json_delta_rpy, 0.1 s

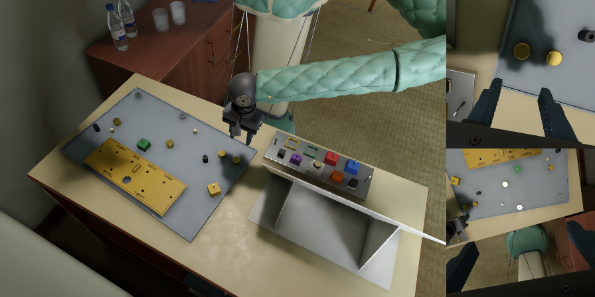R 736 -80 1364, 0 0 -100, 0 -100 0, 110. L 678 216 929, 0 0 -100, 5 -100 0, 46. Camera 1184 457 1660, -49 -30 -82, -53 85 1

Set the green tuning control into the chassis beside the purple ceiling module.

{"left": {"position": {"x": 10.8, "y": -20.9, "z": 0.7}}}
